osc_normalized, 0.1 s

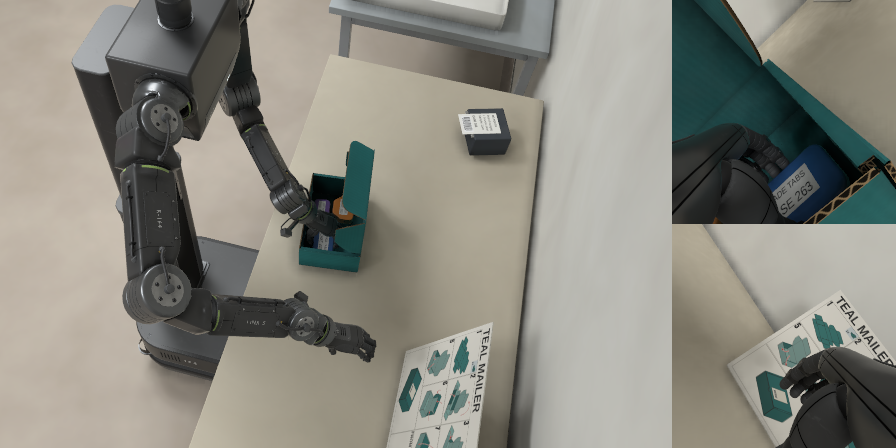R 518 -360 973, 15 -5 -99, 94 32 13, 62, tips 12 2 105, 18 77 105, 3 77 105, -10 77 102, -23 75 92. L 376 -22 818, 0 1 -100, -99 -12 0, 52, tips 13 -7 105, 17 -72 105, 3 -72 105, -10 -71 102, -23 -67 92. Base. Camera 548 -941 2373, -8 53 -84, 97 24 6

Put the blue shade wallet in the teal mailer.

[0.000, 0.000, 0.000, 0.000, 0.000, 0.000, -0.54, 0.000, 0.000, 0.000, 0.000, 0.000, 0.000, 0.000, 0.000, 0.000, 0.000, 0.000, 0.000, 0.000, 0.000, 0.000, 0.000, 0.000, 0.000, 0.000, 0.000, 0.000, -0.46, 0.000, 0.007, 0.000, 0.000, -0.008, 0.000, 0.000, 0.000, 0.000, 0.000, 0.000, 0.000, 0.000, -0.010, 0.000, 0.000, 0.000, 0.000]
